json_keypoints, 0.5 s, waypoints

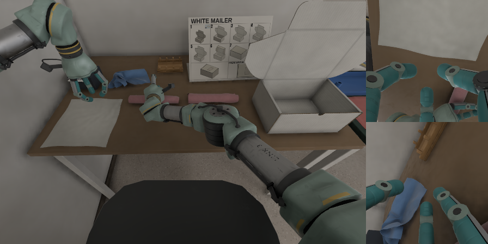R 744 138 43, 96 10 -27, -27 0 -96, 34, tips 0 -41 145, 12 12 155, -15 8 155. L 548 320 159, 0 0 -100, 76 65 0, 31, tips 0 24 146, 20 -12 147, -20 -12 147. Base. Head 0 50. Camera 104 3 537, 64 0 -77, 0 -100 0
{"right": {"points": [629.2, 126.7, 74.7, 751.4, 138.4, 68.4, 737.0, 138.3, 16.8], "thumb": [0.0, -40.8, 144.8], "index": [12.2, 11.5, 155.3], "middle": [-14.9, 7.6, 155.3]}, "left": {"points": [547.8, 319.9, 278.7, 567.5, 336.8, 158.9, 528.7, 304.0, 158.6], "thumb": [0.0, 23.6, 146.5], "index": [20.2, -11.7, 146.6], "middle": [-20.0, -11.7, 146.5]}, "base": [0.0, 0.0, 0.000], "head": [0.001, 0.873]}

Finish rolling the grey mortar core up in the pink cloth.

{"right": {"points": [598.7, 126.5, 98.1, 721.2, 138.2, 94.1, 707.2, 138.4, 41.1], "thumb": [0.0, -41.1, 144.7], "index": [12.4, 12.0, 154.7], "middle": [-16.1, 8.6, 155.2]}, "left": {"points": [547.3, 320.5, 279.9, 567.2, 336.8, 160.0, 528.4, 304.1, 159.9], "thumb": [0.0, 22.7, 145.9], "index": [20.7, -12.0, 146.3], "middle": [-20.6, -12.3, 146.4]}, "base": [-0.1, 0.0, 0.000]}
